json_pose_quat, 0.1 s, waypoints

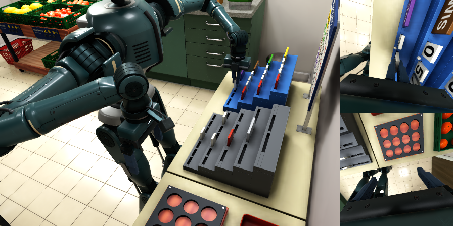R 299 -348 283, 0 0 -100, 0 -100 0, 110. L 345 342 86, 0 0 -100, 100 0 0, 7. Base. Camera 589 -691 756, -41 66 -63, 89 45 -10
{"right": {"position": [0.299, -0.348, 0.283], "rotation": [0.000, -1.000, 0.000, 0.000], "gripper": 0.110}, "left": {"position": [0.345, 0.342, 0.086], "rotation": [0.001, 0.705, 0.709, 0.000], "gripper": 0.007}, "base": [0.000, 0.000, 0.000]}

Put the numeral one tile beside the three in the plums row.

{"right": {"position": [0.300, -0.348, 0.283]}, "left": {"position": [0.344, 0.342, 0.085], "gripper": 0.000}}
